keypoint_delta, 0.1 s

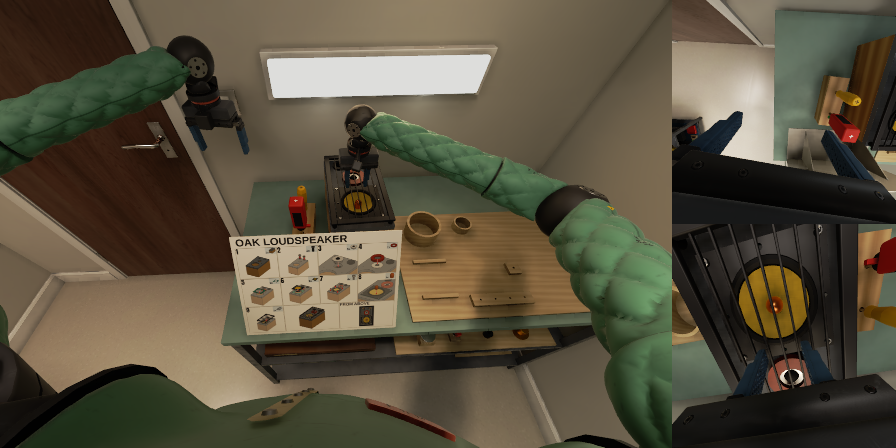R 66 579 636, 0 100 0, -99 0 -10, 46. L -300 426 608, 0 100 0, 99 0 -13, 110. Base. Camera 781, 0 78 63, 100 0 0

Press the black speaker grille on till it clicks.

R500492500500499501500499501 L500500500500500500500500500 B500500500
